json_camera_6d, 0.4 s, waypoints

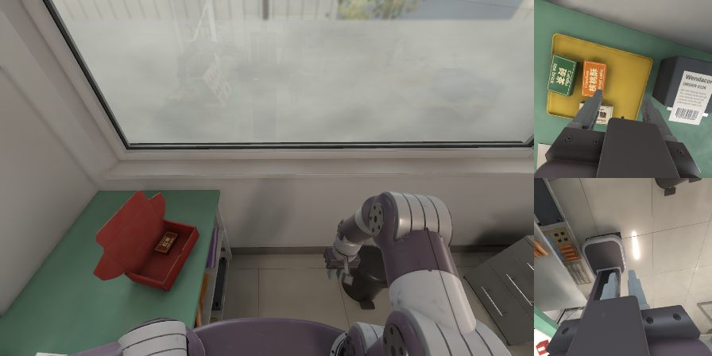R 230 327 718, -2 80 60, 100 1 1, 20. L -770 641 417, -26 71 65, -9 -69 72, 71. Base. Camera 871, 0 -72 -69
{"right": {"position": [0.230, 0.327, 0.718], "rotation": [-0.003, -0.601, 0.799, 1.000, 0.013, 0.014], "gripper": 0.020}, "left": {"position": [-0.770, 0.641, 0.417], "rotation": [-0.962, -0.125, -0.241, -0.090, -0.692, 0.716], "gripper": 0.071}, "base": [0.000, 0.000, 0.000]}

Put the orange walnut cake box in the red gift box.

{"right": {"position": [0.230, 0.326, 0.720], "rotation": [-0.003, -0.598, 0.801, 1.000, 0.013, 0.014], "gripper": 0.020}, "left": {"position": [-0.769, 0.639, 0.419], "rotation": [-0.962, -0.126, -0.241, -0.090, -0.690, 0.719], "gripper": 0.071}, "base": [-0.031, 0.003, 0.008]}
